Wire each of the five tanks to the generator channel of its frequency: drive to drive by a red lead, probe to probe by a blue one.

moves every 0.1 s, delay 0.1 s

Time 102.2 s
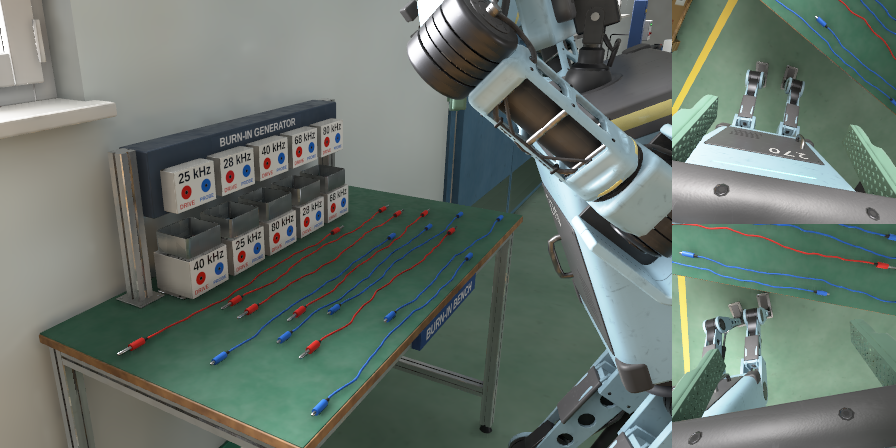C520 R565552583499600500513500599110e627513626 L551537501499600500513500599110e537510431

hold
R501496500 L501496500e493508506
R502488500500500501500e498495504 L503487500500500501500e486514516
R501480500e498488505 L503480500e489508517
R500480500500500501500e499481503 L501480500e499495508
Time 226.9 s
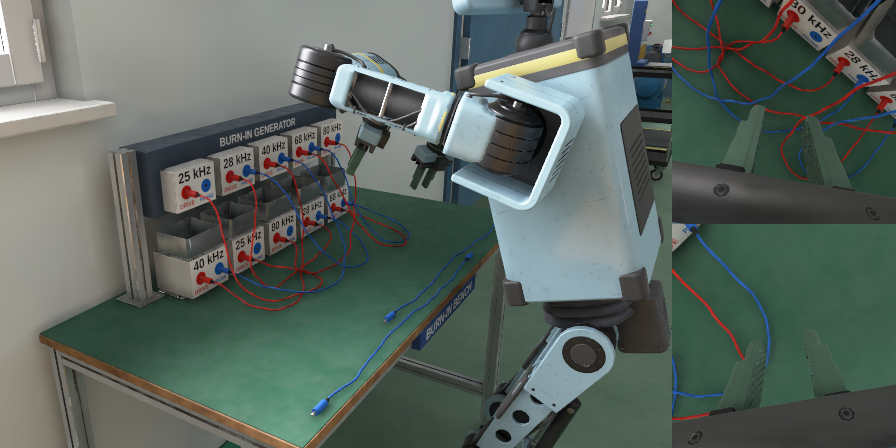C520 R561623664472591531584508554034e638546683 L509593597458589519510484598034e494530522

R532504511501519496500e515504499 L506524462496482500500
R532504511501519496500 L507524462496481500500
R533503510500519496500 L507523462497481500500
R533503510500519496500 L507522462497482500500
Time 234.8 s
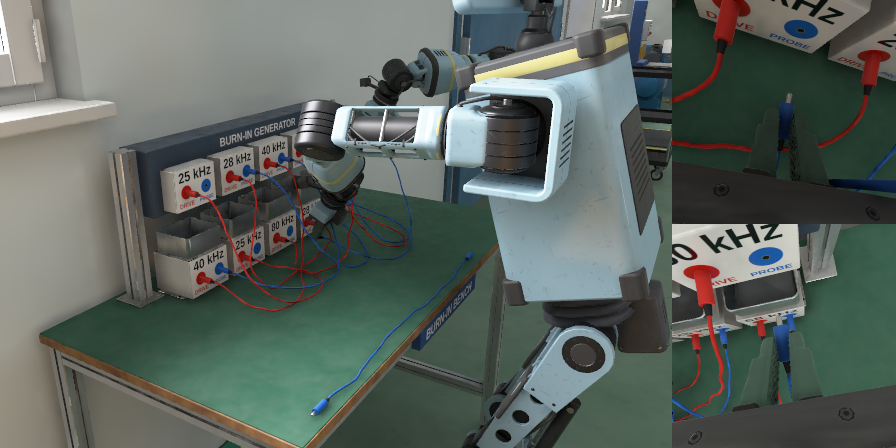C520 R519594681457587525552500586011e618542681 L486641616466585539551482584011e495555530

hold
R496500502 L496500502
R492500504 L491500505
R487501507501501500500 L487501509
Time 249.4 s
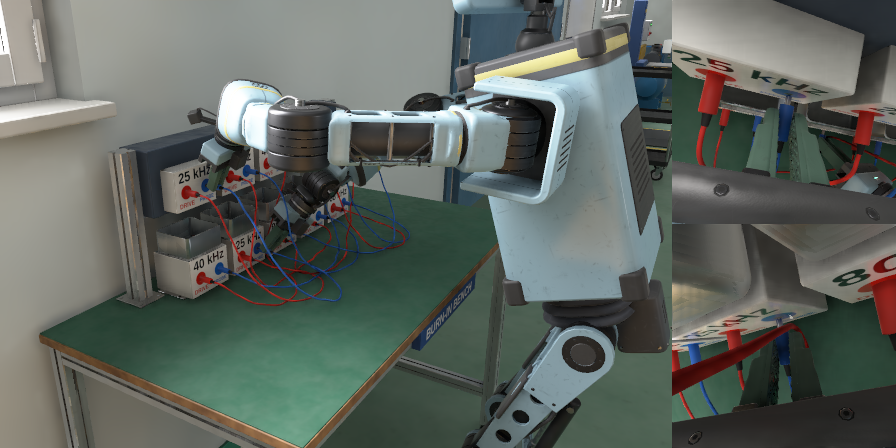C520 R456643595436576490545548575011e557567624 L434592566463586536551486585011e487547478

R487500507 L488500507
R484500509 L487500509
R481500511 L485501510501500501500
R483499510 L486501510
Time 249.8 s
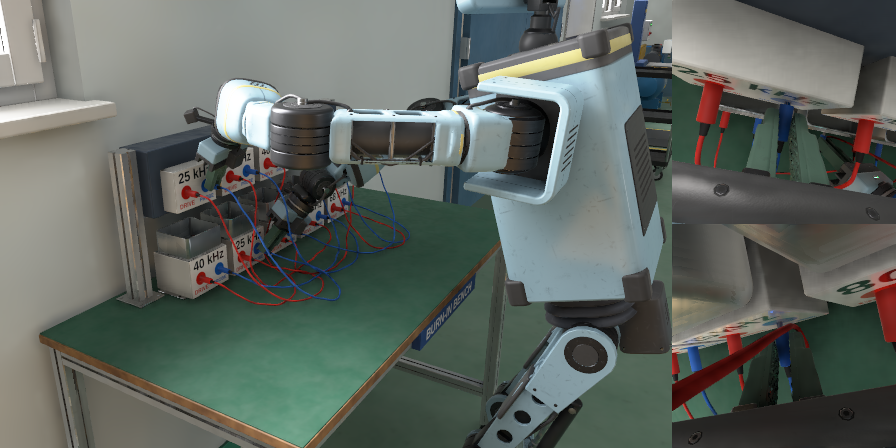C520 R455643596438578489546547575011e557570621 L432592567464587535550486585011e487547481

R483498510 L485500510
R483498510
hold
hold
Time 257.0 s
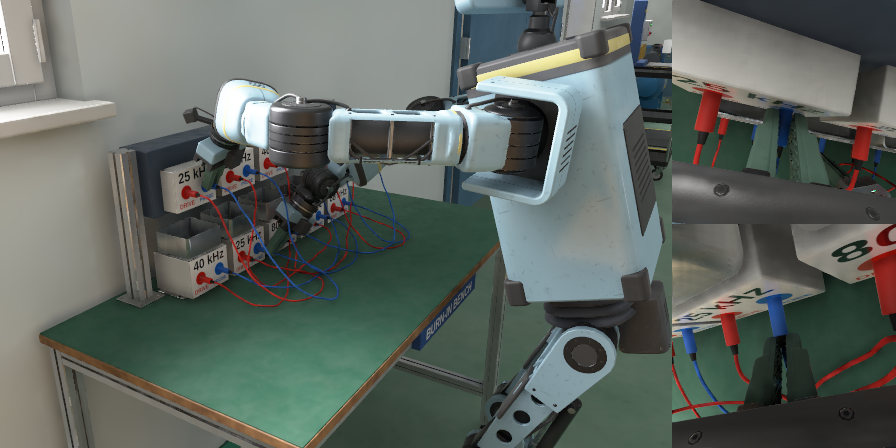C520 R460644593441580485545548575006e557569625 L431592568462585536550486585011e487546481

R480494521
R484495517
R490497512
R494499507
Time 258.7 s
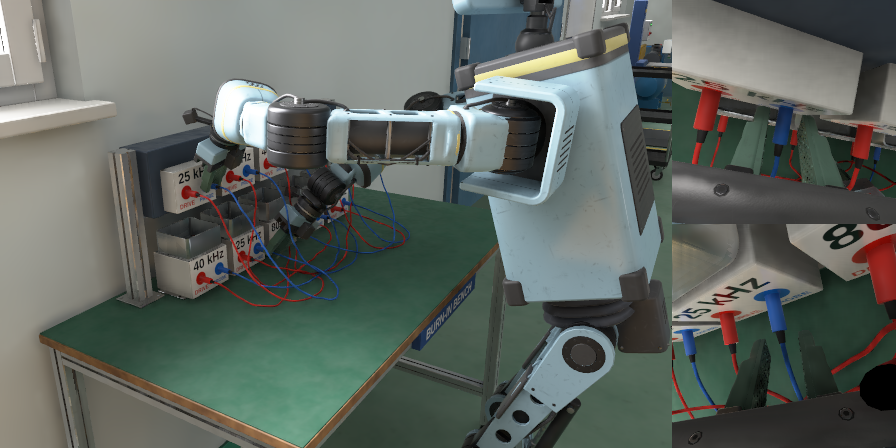C520 R460644592436576490546548575026e557566626 L432592568464586536550486585026e487546480

R504496500 L503495498
R508492500 L506491495
R514488498 L509487492
R520484497 L514483488
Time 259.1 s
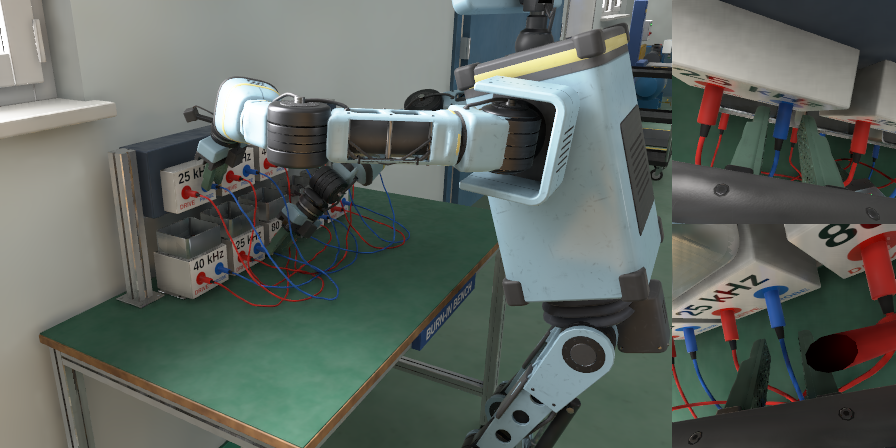C520 R462643592436576490546548575026e558565628 L433591567463586536550486585026e487546479

R525480495501500499500e505476518 L518480484499500500500
R529477491503500497500 L523481481498501500500
R533476485505500495500 L527483477498501500500
R538475480506499494500 L531487473497500500500
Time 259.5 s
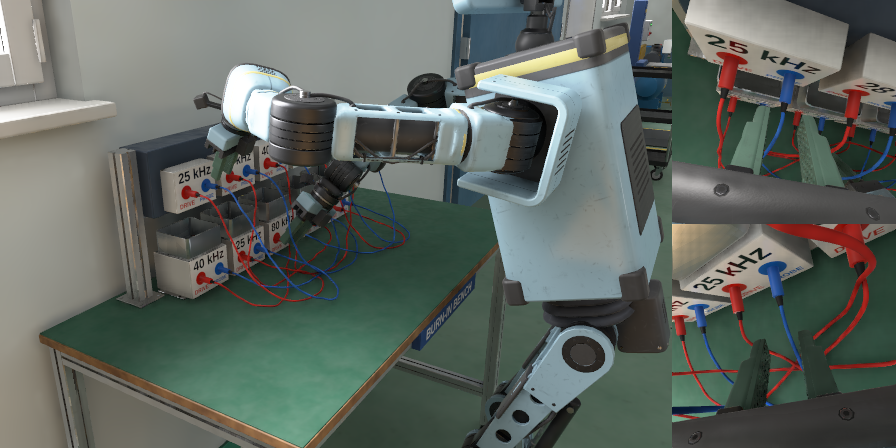C520 R472634590437577492546546576026e560555636 L441583561463586535551487585026e489542471

R539472481507499493500 L532488473497500499500
R538470486507500492500 L533489477496500499500
R536468495507500492540 L532489485496501499540
R534464505506499493540 L531488493496501498540e504489494
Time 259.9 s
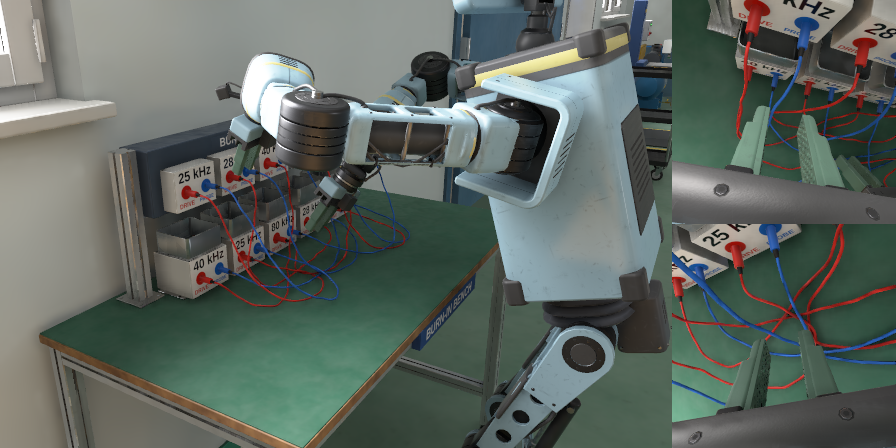C520 R488623582445583499549534580026e561542637 L455578550464588531551491586026e493540459

R531462514504499493540e517461513 L529487501496500497540
R529460521503499493540 L528487506496500497540
R527458525503499493540 L527486509497500497540
R527460527503500492534 L527488509497500497538
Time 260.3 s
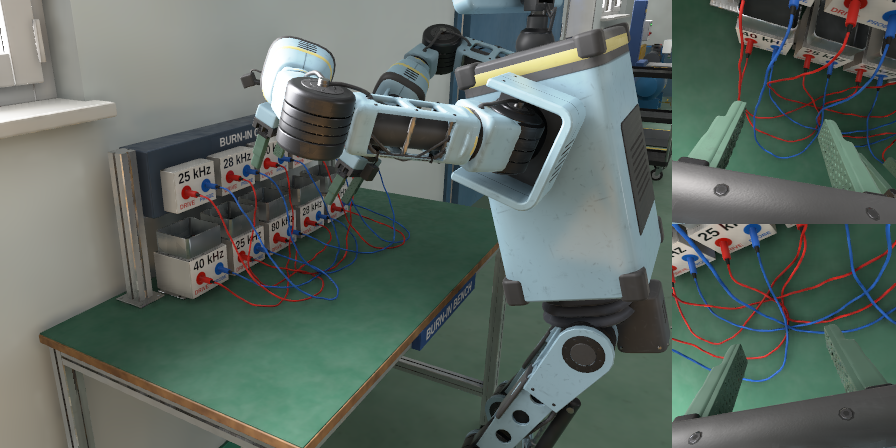C520 R502606587452588504551524583076e568525643 L467572549467590527551494586072e494536460

R527458526503500493500 L527487510496501498500
R528458526503499493500 L527487510496501498500
R528458526503499493500 L527487510497500497500
R527458526503499493500e533478514 L527487509497500497500
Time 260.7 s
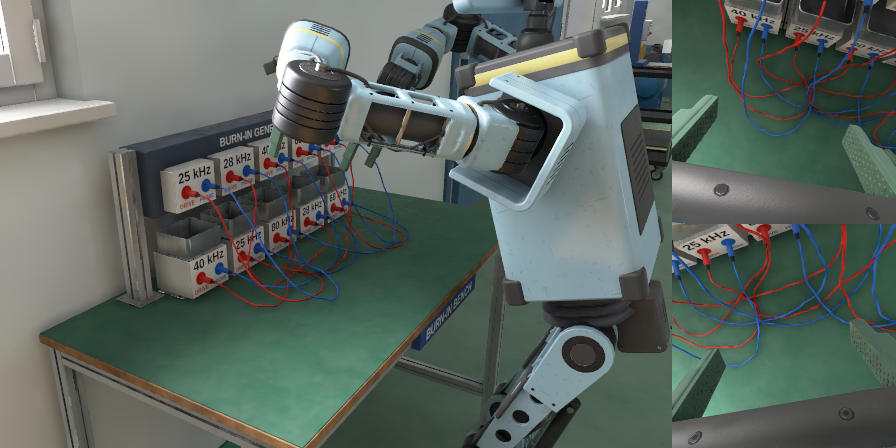C520 R514589599461592508552515584110e581514652 L479567553470593522552496585110e493531466

R527458526503499493500e534480513 L527487509497500498500
R527458526503499493500e533484512 L527486509496501498500
R526460524502500493500e531486510 L526487509497501497500
R523465521502500494500e526489507 L522490508497500497500
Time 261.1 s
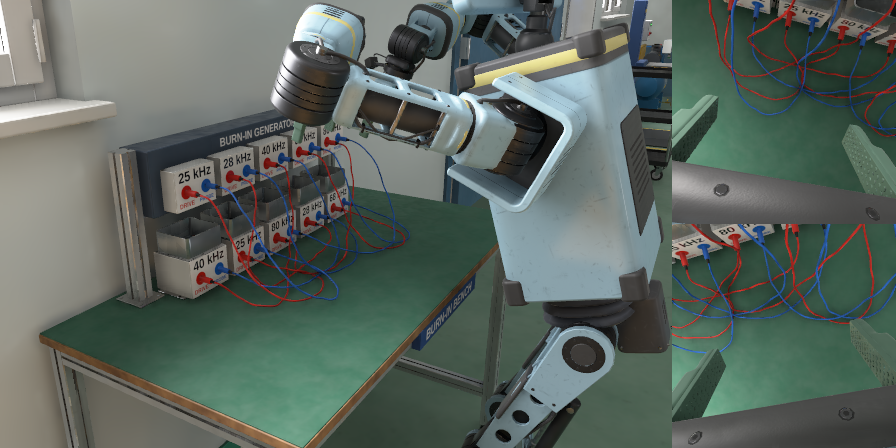C520 R527568611470595512552505585110e599504659 L492561558474595517552499585110e492524476

R517471516502500495500e520492505 L517491505
R511481511e513495503 L512494504499500499500
R506490506501500498500 L506497502499500499500
R502495503
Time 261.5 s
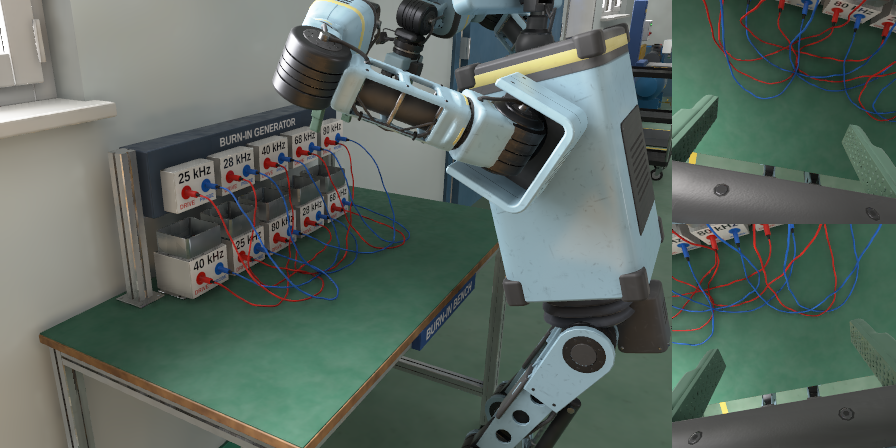C520 R534558617476596514552501585110e604502661 L499558560476596515552500585110e492521480

R500500501 L500501500
hold
hold
hold
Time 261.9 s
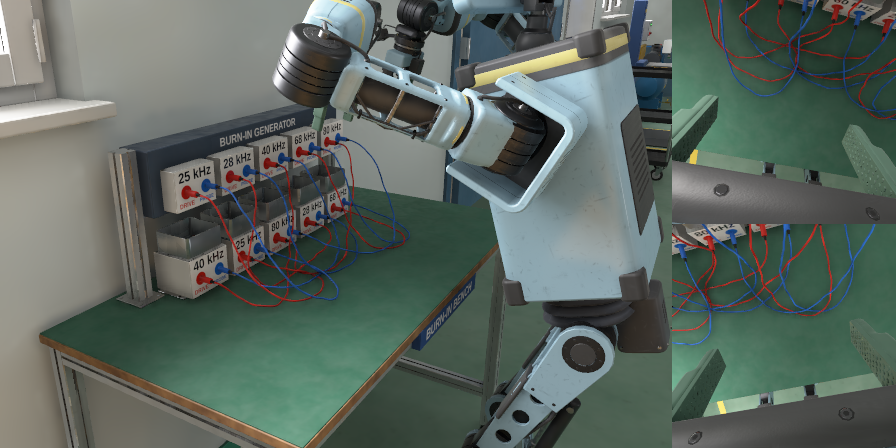C520 R534557618477596514552500585110e605502661 L499557560477596514552500585110e492521480

hold
hold
hold
hold
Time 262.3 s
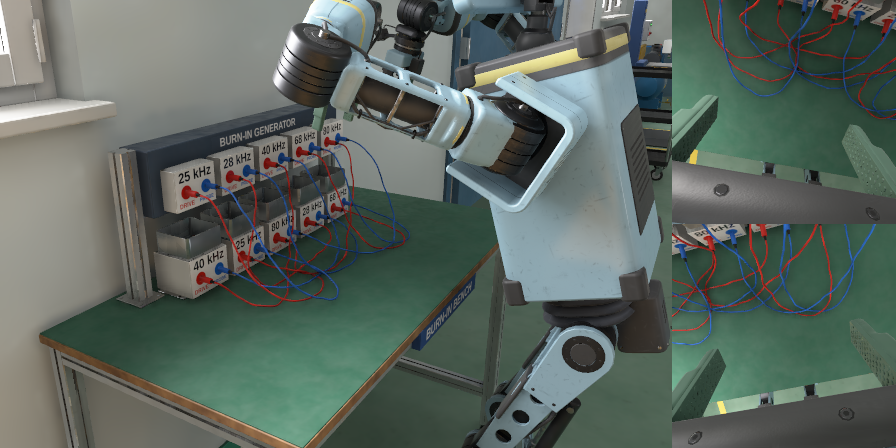C520 R534557618476596514552500585110e605502661 L499557560476596514552500585110e492521480

hold
hold
hold
hold
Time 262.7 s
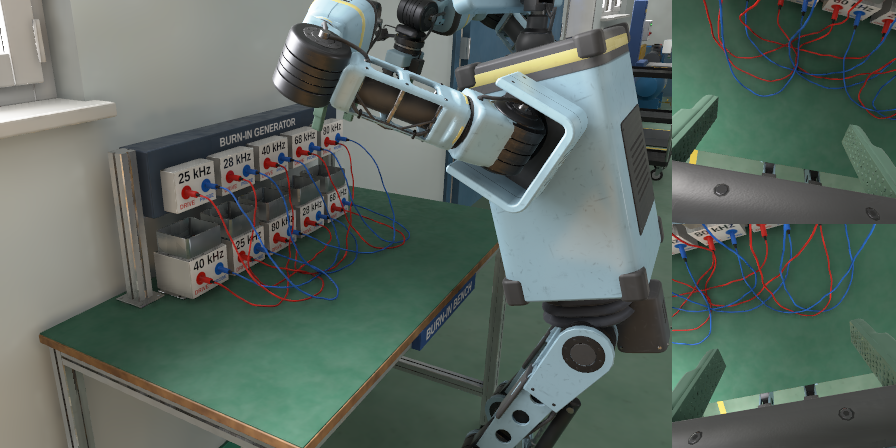C520 R534557618476596514552500585110e605502661 L499557560476596514552500585110e492521480

done
